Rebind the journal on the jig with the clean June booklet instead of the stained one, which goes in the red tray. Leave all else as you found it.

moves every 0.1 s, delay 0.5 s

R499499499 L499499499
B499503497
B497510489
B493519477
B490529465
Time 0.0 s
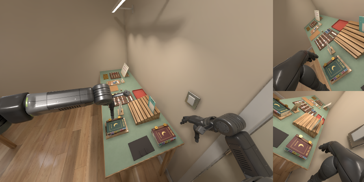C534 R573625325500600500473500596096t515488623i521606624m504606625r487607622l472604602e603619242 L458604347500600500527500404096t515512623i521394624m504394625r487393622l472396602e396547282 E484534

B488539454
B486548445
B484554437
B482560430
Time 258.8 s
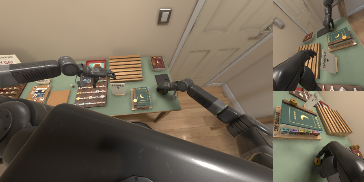C562 R544663330500600500419500559013t515527624i516566626m506543574r490540566l479539559e606597254 L444626329501600500413501451096t515523616i522383617m504383619r487382615l472387596e365551274 E517562

R500491499t501510497m500500497r500500497
R498481500m500500497r500500497l500500498
R494471500m500500497r500500497l500500498
R488462499500497500500
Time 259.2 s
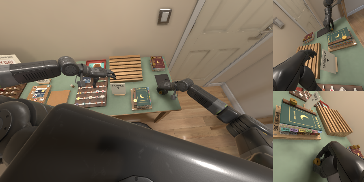C562 R544664330500600500419500559009t516529624i515563625m506544572r490540564l479539557e606597254 L444626329501600500413501451096t515523616i522383617m504383619r487382615l472387596e365551274 E517562

R482458498500492500500m500500497r500501497l500501498e503484514
R473464497500481500500
R464473497500468500500m500500497
R456483497499457500500
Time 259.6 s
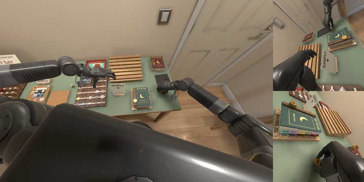C562 R544660330500600500419500559009t515529624i515563625m506544569r490540561l479539555e607596254 L444626329501600500413501451096t515523616i522383617m504383619r487382615l472387596e365551274 E517562

R450488497500450500500m500501498r499501499l500501499
R445493496500449500500
R443497495500450500500
R445499495500453500500r500502499l500501500
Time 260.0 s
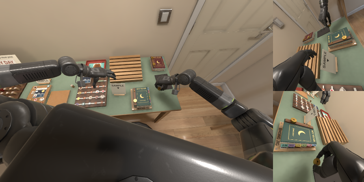C562 R538646330500600501415499552009t515530624i515563625m507544566r490540558l479540552e607590260 L444626329501600500413501451096t515523616i522383617m504383619r487382615l472387596e365551274 E517562

R450500495500457500500e429483533
R462499496501467500500e443480524
R475499498501478500500e459485514
R489500499500489500500e477493505
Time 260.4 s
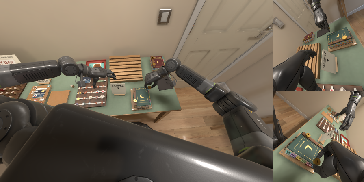C562 R516640328500600500402500483009t515530624i515563625m507545563r490541556l478541551e590588278 L444626329501600500413501451096t515523616i522383617m504383619r487382615l472387596e365551274 E517562

hold
hold
hold
R501502499
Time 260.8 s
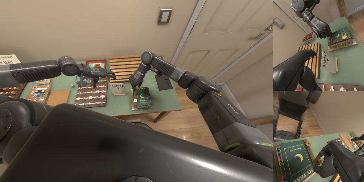C562 R497640327500600500426500433009t515530624i515563625m507545562r490543556l478542551e563582291 L445626329501600500413501451096t515523616i522383617m504383619r487382615l472387596e366551274 E517562

R501506499
R501511498501500501500
R501513498
R501512498
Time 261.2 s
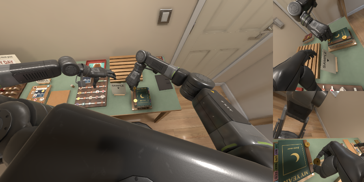C562 R493640327500600500436500423009t515530624i515563625m507545562r490543556l478542551e557581293 L445626329501600500413501451096t515523616i522383617m504383619r487382615l472387596e366551274 E517562

R501509499
R501506499
R501504499500504500500
R500502499500523500500
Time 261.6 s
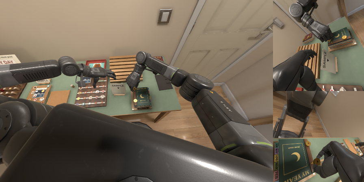C562 R493642326500600500436500423009t515530624i515563625m507545562r490543556l478542551e557582293 L445626329501600500413501451096t515523616i522383617m504383619r487382615l472387596e366551274 E517562

R501500499500544500500e545512487
R502499499500554500500
R501499499500554501500
R500500499500551501500e534513480
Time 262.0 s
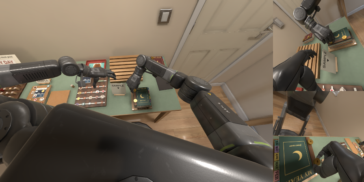C562 R493647326499600500436500423009t515530624i515563625m507545562r490543556l478542551e556584292 L445626329501600500413501451096t515523616i522383617m504383619r487382615l472387596e366551274 E517562

R500500499500548501500
R500500499500546501500
R500500499500545500500e506519482
R500500499500545500500
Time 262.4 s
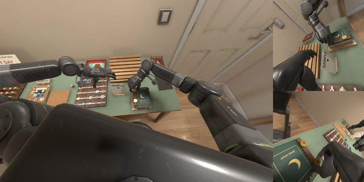C562 R493648326500600501410501455009t515530624i515563625m507545562r490543556l478542551e571588287 L445626329501600500413501451096t515523616i522383617m504383619r487382615l472387596e366551274 E517562

R500500500500549500500
R500500500500554500500
R500500500500557500500
R501500500501559500500
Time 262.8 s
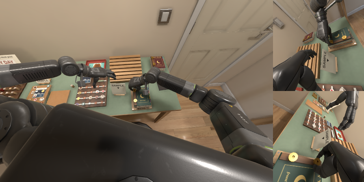C562 R492648326500600500406500533009t514530624i515563625m507545562r490543556l478542551e582593280 L445626329501600500413501451096t515523616i522383617m504383619r487382615l472387596e366551274 E517562

R501499500501545500500e459517492
R501499500500522499500
R501500500
hold
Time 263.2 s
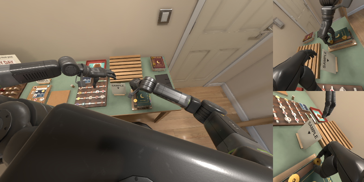C562 R492648326500600500448500585009t514530624i515563625m507545562r490543556l478542551e576605271 L445626329501600500413501451096t515523616i522383617m504383619r487382615l472387596e365551274 E517562

R501499499500500500500t503509498
R501499499t501504499i501495499
R502499499499500500500t499500500i500501500
R503499499499485500500t499499500
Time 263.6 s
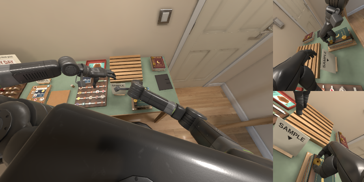C562 R492648327499600501506499600009t514530624i515563625m507545562r490543556l478542551e563613267 L445626329501600500413501451096t515523616i522383617m504383619r487382615l472387596e366551274 E517562

R502498500499463499500t500498500i500502500
R502499500500447500500t500498500i500502500e544475514
R502499500500442501500t500497500i500503500
R502499500499443501500t500495500i500505500m500499505r500499502l500500502
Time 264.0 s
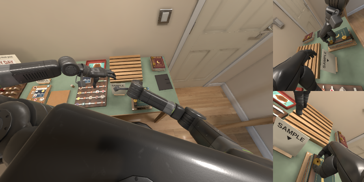C562 R492648327500600501507499600010t515529624i515563625m507545562r490543556l478542551e562613267 L445626329501600500413501451096t515523616i522383617m504383619r487382615l472387596e366551274 E517562

R500498500499448501500m500498507r500498506l501498505
R500498500500452501500i500503500m500498508r500499504l500499503
R501498500500455501500m500500506r500497504l501498505
R501498500500455501500i500501500m500501504r500498504
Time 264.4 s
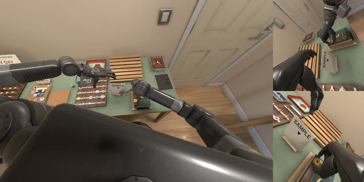C562 R492647327501600500464501593013t514527624i515566625m507545562r490543556l478542551e573608270 L445626329501600500413501451096t515523616i522383617m504383619r487382615l472387596e366551274 E517562

R501499500500453501500m500501503l501499504
R500498500500450501500t501499500
R500498499500447501500r500500502e457487521
R500499499500444501500r500501501
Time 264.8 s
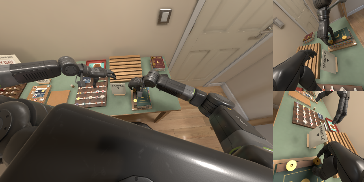C562 R492648326501600499414501550019t514523624i515571625m507543568r490541560l478541554e582594279 L445626329501600500413501451096t515523616i522383617m504383619r487382615l472387596e365551274 E517562

R500499499500451500500r500501501e446482518
R500499499500472500500r500501501
R501499499500490500500
hold
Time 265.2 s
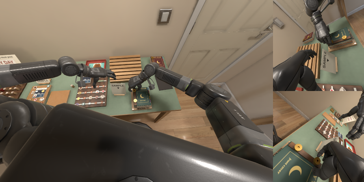C562 R493648327501600500403501478021t514522624i515572625m507543574r490539564l479539559e573588286 L445626329501600500413501451096t515523616i522383617m504383619r487382615l472387596e365551274 E517562

Rt500503500i500496500
Rt500509500i500491500
R500500500t500502500i500498500
Rt500499500i499500500
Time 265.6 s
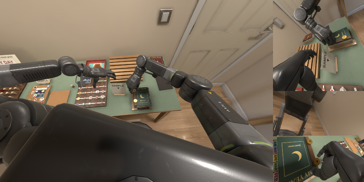C562 R493647326500600500435500424021t515522624i515572625m507544574r490540566l479539559e556582292 L445626329501600500413501451096t515523616i522383617m504383619r487382615l472387596e366551274 E517562

Rt500502500i500497500
Rt500503500
hold
Rt500503501i500499500
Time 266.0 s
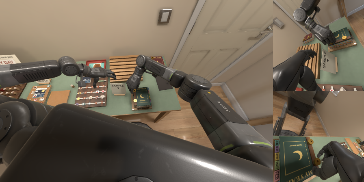C562 R493648326500600500436499423016t515525624i515568625m507544574r490540566l479539559e555582293 L445626329501600500413501452096t515523616i522383617m504383619r487382615l472387596e366551274 E517562

Rt500501500i500496499
Rt500505499i501492498m500500498r500500498l500500498
Rt501509497i502488497m500500497r500500497
Rm500500497l501500497
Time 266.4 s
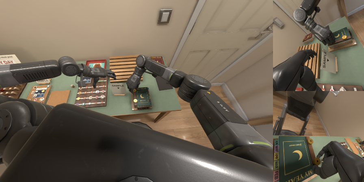C562 R493648326500600500436500423012t515527624i515565626m507544574r490540566l479539559e555582292 L445626329501600500413501451096t515523616i522383617m504383619r487382615l472387596e366551274 E517562

Rt501510497i502488497m500500497r500500497
Rm500500497r500500497l501501498
Rm500500497r500500497l500500498
Rm500500497r500500497l500500498
R501499499500509500500
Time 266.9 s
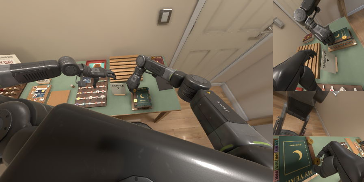C562 R493648326500600500436500423009t515530624i516563625m507544571r490540563l479539557e555582292 L445626329501600500413501451096t515523616i522383617m504383619r487382615l472387596e366551274 E517562

R501499499500530500500m500500497r500501497l500501498
R502499499500547500500e550511487
R502499499500552500500m500500497l500501498
R502499499501550500500m500501498r499501498
R501500499501547500500
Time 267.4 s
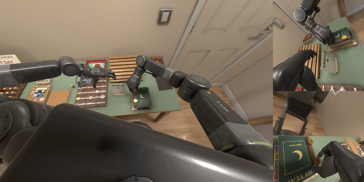C562 R493648326500600500436500423009t515530624i516563626m507544568r490540560l479540555e555582292 L445626329501600500413501451096t515523616i522383617m504383619r487382615l472387596e366551274 E517562

R501500499500543500500e524505487
R501499499500542501500m500500499r500502499l500501499
R501499498500542500500
R501499498500542500500
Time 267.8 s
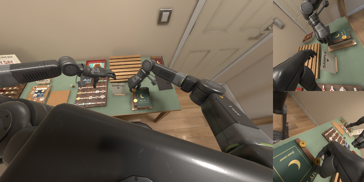C562 R493648326501600499405500468009t515530624i516563626m507544565r490541557l479541552e572586288 L445626329501600500413501451096t515523616i522383617m504383619r487382615l472387596e366551274 E517562

R500500499500545500500
R500500499501551500500
R500499499501556499500
R501499499500559499500
